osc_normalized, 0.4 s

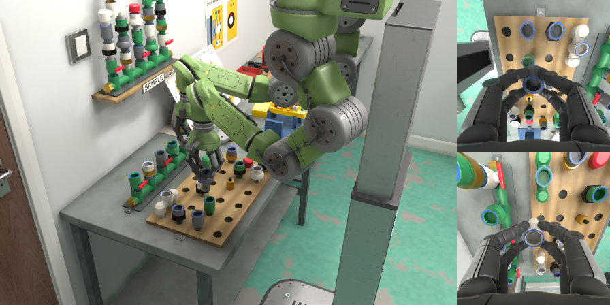R 512 -53 142, 0 0 -100, -100 0 0, 12, tips 19 -14 146, 18 14 146, -18 15 146, -18 -16 146. L 370 106 148, 0 0 -100, 100 0 0, 12, tips 19 13 146, 18 -15 146, -18 -15 146, -18 15 146. Base. Camera -180 1073 904, 37 -76 -53, -90 -44 0

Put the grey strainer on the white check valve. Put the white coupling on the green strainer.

[0.401, -0.081, 0.181, 0.000, 0.000, 0.000, 1.00, 0.000, 0.000, 0.000, 0.000, 0.000, 0.000, 0.000, -0.008, -0.003, 0.000, 0.010, -0.007, 0.507, -0.057, 0.079, 0.000, 0.000, 0.000, 1.00, 0.000, 0.000, 0.000, 0.000, 0.000, 0.000, 0.000, 0.000, 0.000, 0.000, 0.000, 0.000, 0.000, 0.000, 0.000]
